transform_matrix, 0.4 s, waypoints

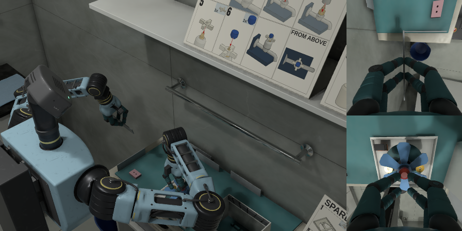R 405 -151 112, 0 0 -100, 2 -100 0, 13, tips 19 -14 131, 19 14 131, -19 14 131, -19 -14 131. L 447 234 180, 33 -1 -94, -94 1 -33, 0, tips 19 6 131, 19 -7 130, -19 -7 131, -19 7 131. Camera -334 -983 1264, 53 60 -60, 72 -69 -5
right matrix: 1.000 0.024 0.003 0.405 0.024 -1.000 0.001 -0.151 0.003 0.000 -1.000 0.112; gripper: 0.013; thumb: 0.019 -0.014 0.131; index: 0.019 0.014 0.131; middle: -0.019 0.014 0.131; ring: -0.019 -0.014 0.131
left matrix: -0.009 -0.943 0.332 0.447 -1.000 0.007 -0.006 0.234 0.003 -0.332 -0.943 0.180; gripper: 0.000; thumb: 0.019 0.006 0.131; index: 0.019 -0.007 0.130; middle: -0.019 -0.007 0.131; ring: -0.019 0.007 0.131

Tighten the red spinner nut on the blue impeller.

right matrix: 0.462 0.887 0.000 0.414 0.887 -0.462 0.002 -0.167 0.002 -0.001 -1.000 0.111; gripper: 0.012; middle: -0.019 0.015 0.131
left thumb: 0.019 -0.005 0.125; index: 0.019 0.014 0.118; middle: -0.019 0.017 0.116; ring: -0.019 -0.016 0.117
